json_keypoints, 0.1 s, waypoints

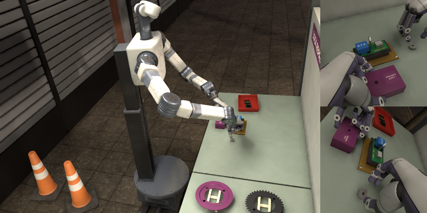R 544 -318 53, -1 0 -100, 43 90 0, 32, tips 15 23 124, 24 70 125, 6 71 125, -10 40 66, -21 39 59. L 485 -143 33, -10 -49 -87, -98 18 0, 33, tips 15 -13 124, 15 -79 125, 6 -43 71, -10 -40 63, -21 -40 57. Base. Camera 462 -1702 1101, -19 84 -51, 98 15 -13
{"right": {"points": [544.2, -318.5, 172.6, 532.3, -342.0, 52.6, 554.8, -294.9, 52.5], "thumb": [14.6, 23.2, 124.2], "index": [24.1, 70.3, 125.3], "middle": [6.2, 70.6, 125.0], "ring": [-9.7, 40.4, 66.4], "little": [-21.2, 38.9, 59.4]}, "left": {"points": [496.3, -84.1, 136.9, 458.5, -138.2, 33.1, 510.9, -148.0, 32.9], "thumb": [15.1, -13.0, 124.5], "index": [15.3, -79.5, 125.4], "middle": [6.2, -43.2, 71.3], "ring": [-9.7, -40.4, 62.7], "little": [-21.0, -39.6, 56.6]}, "base": [0.0, 0.0, 0.000]}

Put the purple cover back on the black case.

{"right": {"points": [544.8, -317.9, 173.2, 532.8, -341.6, 53.3, 555.5, -294.1, 53.2], "thumb": [14.8, 22.5, 124.3], "middle": [6.1, 71.1, 124.9], "ring": [-9.7, 40.7, 65.9], "little": [-21.0, 38.8, 59.4]}, "left": {"points": [496.6, -83.7, 142.7, 465.7, -139.6, 39.3, 503.6, -146.7, 39.0], "thumb": [16.8, -35.3, 120.4], "index": [17.1, -57.1, 121.3], "middle": [6.2, -43.2, 69.1], "ring": [-9.7, -40.4, 60.6], "little": [-20.5, -39.6, 54.7]}, "base": [0.0, 0.2, 0.001]}
